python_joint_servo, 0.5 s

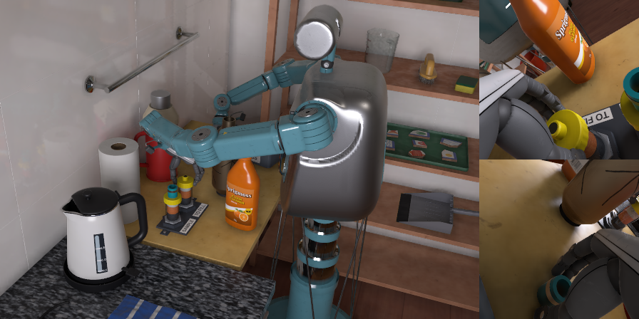R joints 65 52 -87 82 115 -58 -88, 426 -248 823, 0 0 -100, -19 98 0, 44, tips 15 17 125, 21 76 125, 4 76 126. L joints 76 7 -77 49 99 -107 -120, 460 83 912, -2 4 -100, 97 26 -1, 48, tips 16 -14 124, 21 -77 125, 4 -78 125. Torso joints 342. Base. Camera -45 1546 1849, 19 -86 -48, -97 -25 5
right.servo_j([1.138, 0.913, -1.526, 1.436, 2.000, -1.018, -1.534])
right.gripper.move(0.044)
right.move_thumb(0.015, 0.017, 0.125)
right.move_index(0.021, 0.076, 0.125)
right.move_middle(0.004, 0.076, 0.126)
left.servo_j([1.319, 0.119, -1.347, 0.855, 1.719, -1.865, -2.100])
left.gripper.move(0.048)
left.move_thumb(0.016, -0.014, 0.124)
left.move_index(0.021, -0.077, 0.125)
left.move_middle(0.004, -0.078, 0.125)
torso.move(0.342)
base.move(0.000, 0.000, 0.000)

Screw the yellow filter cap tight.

right.servo_j([1.138, 0.912, -1.526, 1.434, 2.001, -1.019, -1.535])
right.move_middle(0.004, 0.076, 0.125)
left.servo_j([1.323, 0.102, -1.355, 0.837, 1.705, -1.881, -2.129])
left.gripper.move(0.034)
left.move_thumb(0.016, -0.020, 0.124)
left.move_index(0.021, -0.073, 0.125)
left.move_middle(0.004, -0.076, 0.125)
